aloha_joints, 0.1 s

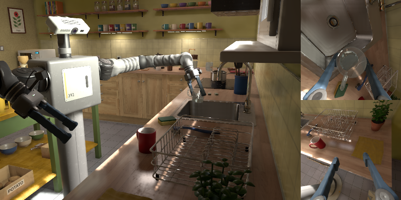R joints 71 92 -57 117 -88 66 -35, 502 -378 221, 56 47 -68, 64 -77 0, 83. L joints 68 93 -63 92 -103 81 40, 498 610 125, 45 -13 -88, 80 -38 46, 77. Camera 1104 -815 492, -55 80 -25, 83 56 -1
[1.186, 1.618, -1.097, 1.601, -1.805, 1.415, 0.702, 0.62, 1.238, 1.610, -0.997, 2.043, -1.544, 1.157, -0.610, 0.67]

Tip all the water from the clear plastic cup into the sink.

[1.174, 1.642, -1.136, 1.538, -1.554, 1.315, 0.692, 0.60, 1.238, 1.610, -0.996, 2.043, -1.545, 1.158, -0.609, 0.67]
